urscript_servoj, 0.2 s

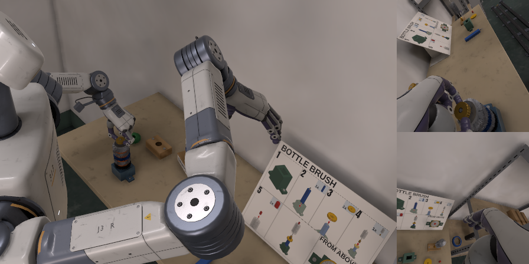R joints 111 11 -81 96 -106 97 -97, 517 59 1412, 0 0 -100, 100 0 0, 96, tips 15 -12 123, 21 106 124, 4 106 125, -13 107 122, -28 104 102. L joints -48 49 35 82 105 -61 -89, 234 578 945, 0 0 -100, -77 64 0, 13, tips 18 -28 107, 17 -65 108, 7 -45 63, -10 -43 56, -22 -42 51. Torso joints 923. Base. Camera 299 -742 2116, 11 75 -65, 99 -12 3
servoj([1.9306, 0.1894, -1.4205, 1.6693, -1.8426, 1.6892, -1.6982]) # right
rq_move(0) # right
set_thumb([0.015, -0.012, 0.123]) # right
set_index([0.021, 0.106, 0.124]) # right
set_middle([0.004, 0.106, 0.125]) # right
set_ring([-0.013, 0.107, 0.122]) # right
set_little([-0.028, 0.104, 0.102]) # right
servoj([-0.8345, 0.8529, 0.6136, 1.4325, 1.8351, -1.0666, -1.5494]) # left
rq_move(222) # left
set_thumb([0.018, -0.028, 0.107]) # left
set_index([0.017, -0.065, 0.108]) # left
set_middle([0.007, -0.045, 0.063]) # left
set_ring([-0.010, -0.043, 0.056]) # left
set_little([-0.022, -0.042, 0.051]) # left
set_torso([0.923])
set_base([0.000, 0.000, 0.0000])

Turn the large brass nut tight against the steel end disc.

servoj([1.9303, 0.1921, -1.4198, 1.6725, -1.8421, 1.6892, -1.6976]) # right
servoj([-0.7042, 0.9725, 0.4827, 1.2935, 1.8646, -1.3192, -1.8943]) # left
rq_move(255) # left
set_thumb([0.018, -0.032, 0.105]) # left
set_index([0.018, -0.059, 0.106]) # left
set_ring([-0.010, -0.043, 0.055]) # left
set_little([-0.021, -0.042, 0.051]) # left
set_base([0.000, 0.000, 0.0002])
